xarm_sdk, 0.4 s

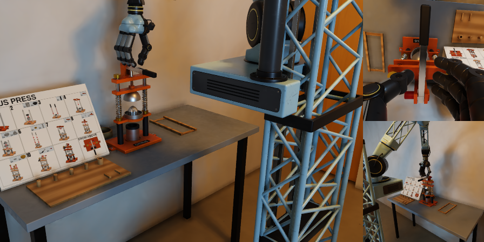R 630 70 364, 0 6 -100, 0 100 6, 34, tips 0 -29 176, 30 28 178, 0 27 178, -30 27 178. Base. Camera -520 963 629, 66 -67 -34, -71 -71 1
arm.set_servo_cartesian([629.9, 70.1, 363.7, 176.8, -0.1, 180.0])
arm.set_gripper_position(188)
arm.move_thumb(0.0, -29.5, 176.0)
arm.move_index(30.3, 27.6, 178.0)
arm.move_middle(0.0, 27.5, 178.1)
arm.move_ring(-30.3, 27.5, 178.5)
base.move(0.0, 0.0, 0.0)

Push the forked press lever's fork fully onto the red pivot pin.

arm.set_servo_cartesian([626.7, 71.3, 437.4, 176.8, -0.2, 180.0])
arm.set_gripper_position(332)
arm.move_thumb(0.0, -42.4, 176.0)
arm.move_index(30.3, 40.6, 178.1)
arm.move_middle(0.0, 40.5, 178.1)
arm.move_ring(-30.3, 40.4, 178.5)
